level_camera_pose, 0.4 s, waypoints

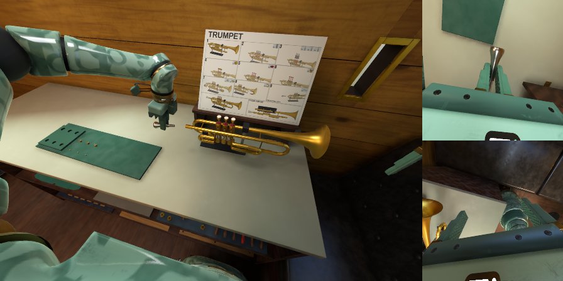R 423 286 111, 0 100 -1, 26 -1 -97, 110. L -181 383 424, -19 98 0, 26 5 96, 12. Base. Head 15 48. Camera 526, 0 74 67, 100 0 0
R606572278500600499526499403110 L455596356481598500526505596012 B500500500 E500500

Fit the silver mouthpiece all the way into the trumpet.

L463596358467594508525501597007 E499500
